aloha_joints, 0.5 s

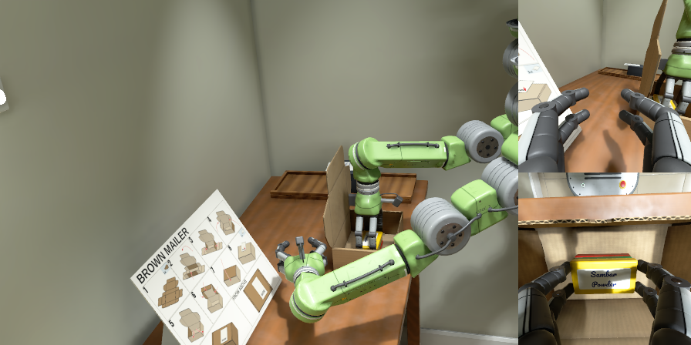R joints -27 -11 78 32 42 -122 -22, 478 6 820, 1 0 -100, -1 100 0, 89, tips 18 -53 147, 18 52 147, -18 51 147, -18 -53 147. L joints 30 20 37 17 122 -117 24, 613 214 896, 38 -92 -9, -92 -39 3, 45, tips 19 31 146, 18 -31 146, -18 -31 146, -18 31 147. Torso joints 672. Base. Camera 189 1411 1638, 36 -85 -38, -93 -34 -12
[0.515, 0.343, 0.652, 0.303, 2.132, -2.044, 0.427, 0.36, 0.019, 0.031, 0.146, 0.018, -0.031, 0.146, -0.018, -0.031, 0.146, -0.018, 0.031, 0.147, -0.473, -0.192, 1.363, 0.555, 0.731, -2.127, -0.377, 0.71, 0.018, -0.053, 0.147, 0.018, 0.052, 0.147, -0.018, 0.051, 0.147, -0.018, -0.053, 0.147, 0.672, 0.000, 0.000, 0.000]

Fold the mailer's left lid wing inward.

[0.436, 0.366, 0.590, 0.325, 2.210, -2.237, 0.509, 0.36, 0.019, 0.031, 0.146, 0.018, -0.030, 0.147, -0.018, -0.031, 0.146, -0.018, 0.031, 0.146, -0.471, -0.193, 1.354, 0.525, 0.702, -2.071, -0.412, 0.59, 0.018, -0.032, 0.146, 0.018, 0.019, 0.144, -0.018, 0.019, 0.144, -0.018, -0.019, 0.143, 0.680, 0.000, 0.000, 0.000]
